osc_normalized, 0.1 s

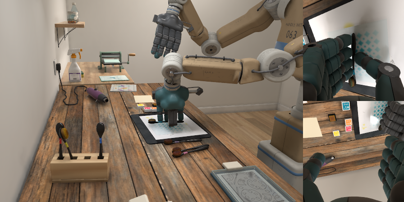R 580 -309 279, 31 15 -94, 8 98 18, 128, tips 0 -78 180, 43 76 183, 14 76 183, -14 76 183, -43 76 183. L 586 -92 38, -15 -42 -90, 15 89 -44, 3, tips 0 15 180, 43 -13 184, 14 -13 184, -14 -13 184, -43 -13 184. Camera 904 857 433, -23 -92 -30, -97 23 3

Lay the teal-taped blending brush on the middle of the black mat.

[0.000, 0.000, 0.000, 0.000, 0.000, 0.000, -0.64, 0.000, 0.000, 0.000, 0.000, 0.000, 0.000, 0.000, 0.000, 0.000, 0.000, 0.000, 0.000, 0.000, 0.000, 0.000, 0.000, 0.000, 0.000, 0.000, 0.000, 0.000, 0.95, 0.000, 0.010, 0.000, 0.000, -0.007, 0.001, 0.000, -0.007, 0.001, 0.000, -0.007, 0.001, 0.000, -0.007, 0.001]
